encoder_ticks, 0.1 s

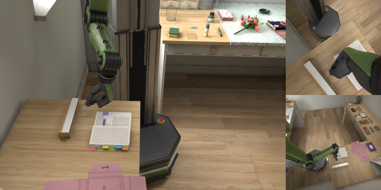R joints 2 15 86 -91 -89, 361 -359 65, -7 -79 -61, -1 62 -79, 0, tips 15 39 124, 17 50 125, 6 43 66, -10 41 58. Torso joints 891. Base. Camera 1324 -504 827, -75 29 -60, 34 94 3
2066,2219,3026,1013,1038,0,15,39,124,17,50,125,6,43,66,-10,41,58,891,0,0,2048

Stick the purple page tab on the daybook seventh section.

2007,2202,3095,1050,866,0,16,47,121,18,44,123,6,43,64,-10,41,57,891,0,0,2048
